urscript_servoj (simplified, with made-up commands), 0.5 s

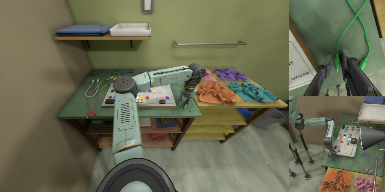R joints -7 95 84 96 -96 -95 125, 622 -353 22, -1 0 -100, -57 -82 1, 20. Torso joints 556. Base. Camera 237 -15 511, 72 -13 -69, -18 -98 0
servoj([-0.1138, 1.6599, 1.4678, 1.6680, -1.6758, -1.6614, 2.1856])
rq_move(212)
set_torso([0.556])
set_base([0.000, 0.000, 0.0000])

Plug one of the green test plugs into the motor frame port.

servoj([-0.1142, 1.6540, 1.4714, 1.6703, -1.6700, -1.6583, 2.1847])
